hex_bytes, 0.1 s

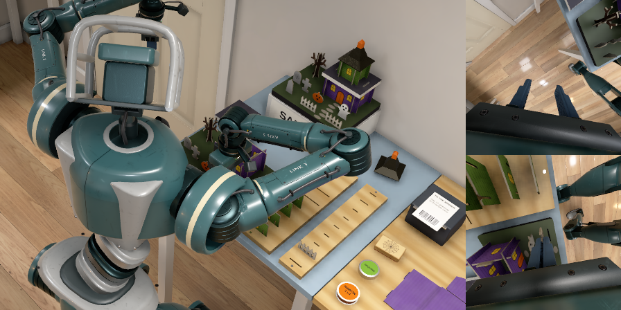R 98 1250 1143, 0 100 -1, -70 0 -72, 2. L -128 1122 1506, 0 100 -1, -1 -1 -100, 48. Base. Camera 1320, 6 71 70, 100 -9 0

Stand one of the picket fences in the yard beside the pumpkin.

6E682B820800800800FFF800800800800800800911800800800
